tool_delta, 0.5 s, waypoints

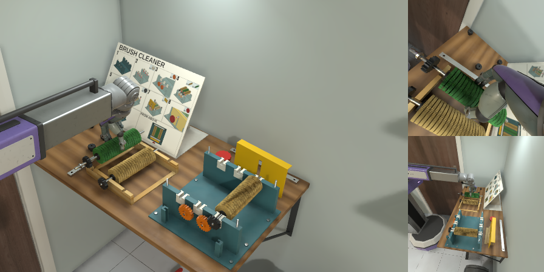R -254 870 1129, 21 96 -17, -73 27 62, 49, tips 15 14 122, 24 78 123, 6 78 123, -8 29 70, -16 30 60. Base. Camera 955, 3 59 81, 100 -5 0

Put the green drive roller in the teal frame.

R483380465515500498486t501514498i499493500m500491498r500500495l500502497 B500500500
